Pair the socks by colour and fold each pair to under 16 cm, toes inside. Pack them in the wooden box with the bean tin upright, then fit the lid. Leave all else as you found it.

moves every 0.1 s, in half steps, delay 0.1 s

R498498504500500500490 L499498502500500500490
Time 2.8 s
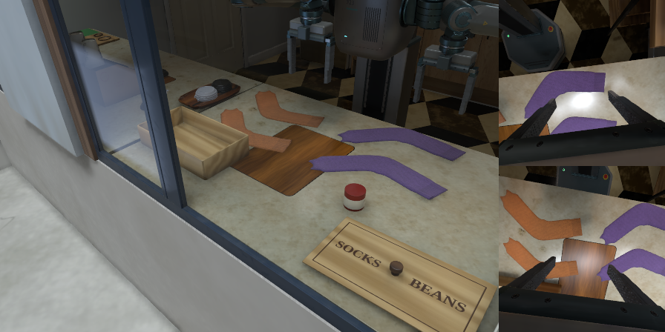C534 R544627560500600500573500431128e495572629 L639645531500600500573500431128e722594532

R484506513500504500500 L474502506500498500500
R461520532500512500490 L431508511500494500482
R438532546500520500500 L390512515500492500500
R423538555500524500490 L368516517500490500490
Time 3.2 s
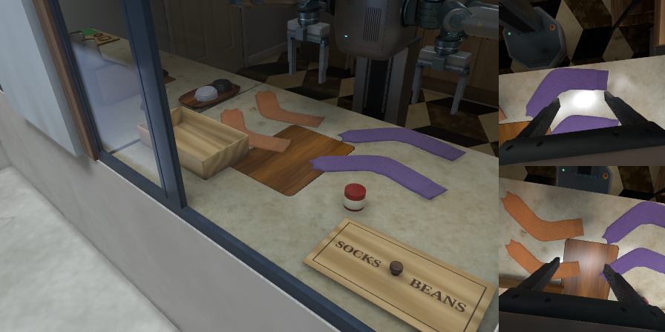C534 R541629562500600500570500429108e493573630 L633646532500600500574500433109e718595530

R423540557500526500500 L362516519500490500500
R424538558500526500490 L365516518498490499491
R426538558500524500500 L367516519499490502500e351512452
R424538558500524500489 L367516519499490502490
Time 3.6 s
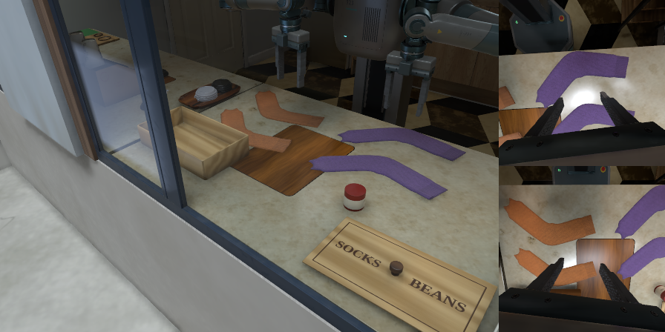C534 R528636571500600500559500419088e483577641 L611649534501600500578500437090e694598518

R424540558500524500500 L365516518499490502500
R424540558500526500490 L365518518499490502490
R424540558500526500500 L365518518499490502500
R424538558500524500490 L365518518499490502491
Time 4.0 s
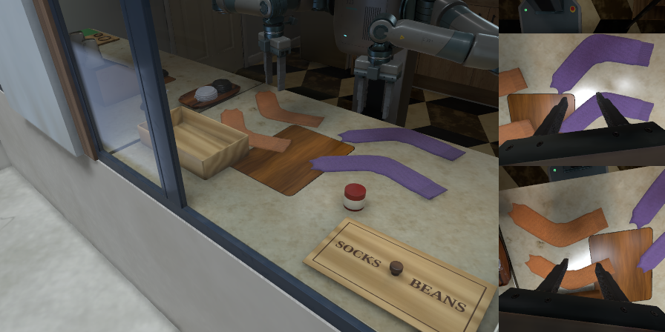C534 R515643581500600500547500412067e476582654 L588652537501600501581500442070e670600512

R423538557500524500500 L364516520499490502500
R423538557500524500490 L365516518497490501490
R424540558500526500500 L365516518497490501500
R424538558500526500490e477520573 L365516518499490502491e370506522
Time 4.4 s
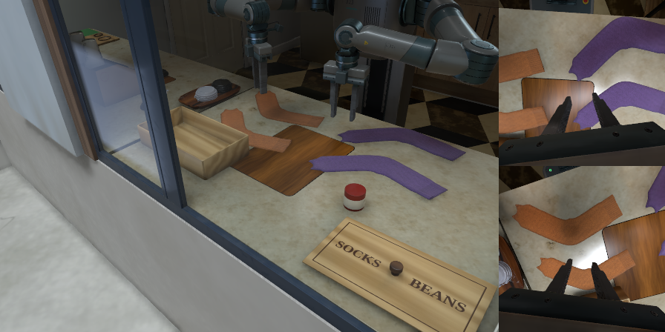C534 R501651591501600500532500405047e469588670 L563656540501600500585499447051e641603513

R424540558500526500500 L365516518499490502500e371502529
R424540558502524501493 L366516516499490502494
R426542554502522501500 L373522515499492502500
R429548553499520502500 L380530513499492502500
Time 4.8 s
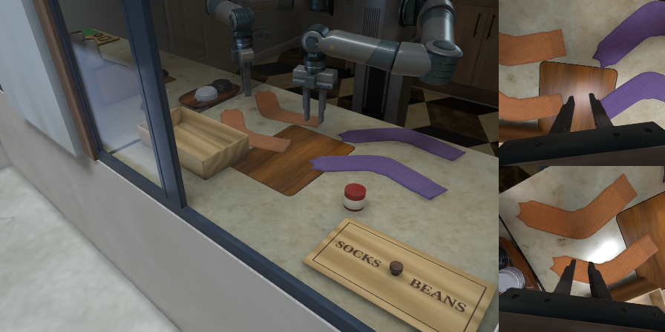C534 R488658600501600500518500402030e466591682 L540659543501600501588499452036e620603518

R435560549499514502500 L398548512
R442570546 L415564508
R456562534 L441558506
L469538502
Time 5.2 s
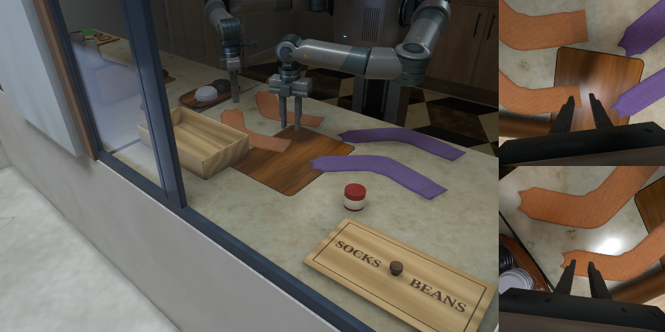C534 R478668608500600500512500401030e464597692 L525668546501600501589499454036e607608525

R493514508
hold
hold
R502498501
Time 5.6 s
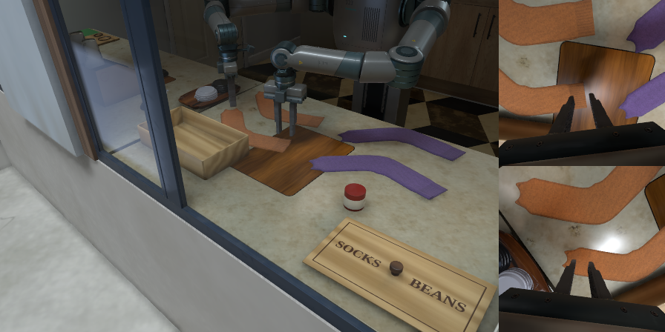C534 R477670609500600500512500401030e464598693 L523670546500600500589500454036e606609526

hold
hold
R503496499
R504494500 L504496500
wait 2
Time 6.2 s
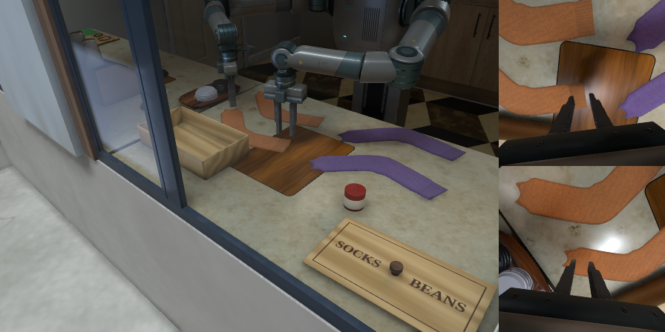C534 R476670609500600500512500401030e464598693 L523670546500600500589500454036e606609526

hold
R502502501 L502504501
R500530500 L502530501
R500558500 L500558500
R500568500 L500568500
